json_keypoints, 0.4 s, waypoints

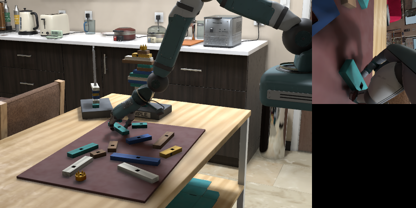R 659 133 23, 42 -35 -84, 65 76 0, 18, tips 15 23 125, 15 70 125, 6 43 71. Base. Camera -113 1377 526, 43 -86 -27, -90 -44 -1
{"arm": {"points": [608.7, 174.9, 124.0, 646.1, 117.9, 23.4, 670.9, 147.3, 23.4], "thumb": [15.3, 22.9, 124.6], "index": [15.1, 70.0, 125.1], "middle": [6.3, 42.7, 70.6]}, "base": [0.0, 0.0, 0.000]}

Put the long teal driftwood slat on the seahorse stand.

{"arm": {"points": [600.4, 176.1, 119.6, 645.4, 117.1, 23.3, 669.3, 147.9, 23.5], "thumb": [15.3, 23.0, 124.8], "index": [15.1, 70.4, 125.0], "middle": [6.1, 43.3, 73.8]}, "base": [-0.1, 0.0, 0.000]}
